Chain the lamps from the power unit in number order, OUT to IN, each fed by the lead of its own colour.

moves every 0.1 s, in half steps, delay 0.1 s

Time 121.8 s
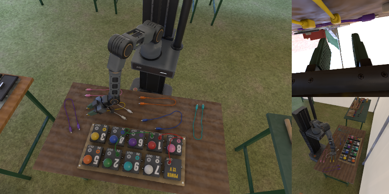C558 R416756379416550478525500403032e475652413

R496532499
R498520500
R500510500
hold
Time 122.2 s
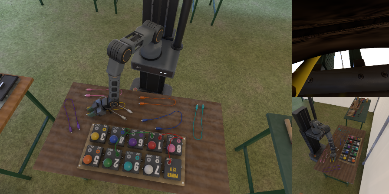C558 R416762379416550478525500403027e473656412

hold
R500498500500500500473
hold
R500500500
hold
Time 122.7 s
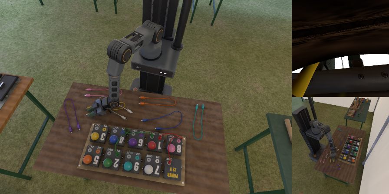C558 R416761379416550478525500403015e473656412

hold
hold
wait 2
R502476500
R504450501498500502500
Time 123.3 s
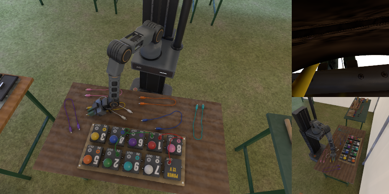C558 R416761379416550478525500403013e474655412

R505418505
R511400508497500504500
R520390512505502507500
R529392516514504511500
